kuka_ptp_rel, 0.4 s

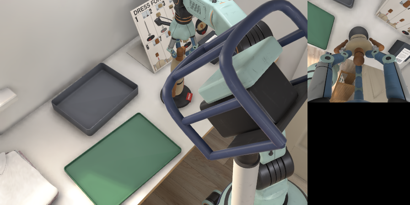R joints 24 15 84 4 71 71, 456 -194 268, 0 0 -100, -10 -100 0, 39, tips 0 -28 147, 23 14 146, -24 14 147. Torso joints 204. Base. Camera -140 618 1218, 41 -46 -78, -74 -68 1

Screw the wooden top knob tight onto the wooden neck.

PTP_REL {A1 0.05, A2 0.08, A3 -0.12, A4 0.12, A5 0.13, A6 -47.28}
GRIP(38.6)
